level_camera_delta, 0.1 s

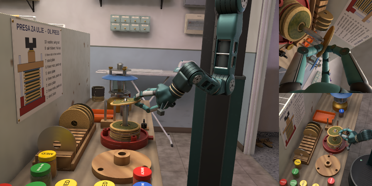R 0 213 935, -89 23 40, -21 -97 10, 4, tips 0 -16 153, 7 4 150, -7 4 149. Base. Camera 374, 1 20 98, 100 -4 0

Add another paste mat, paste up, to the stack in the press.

R499536500497499495496t500518491i486492490m513493491 B500500500
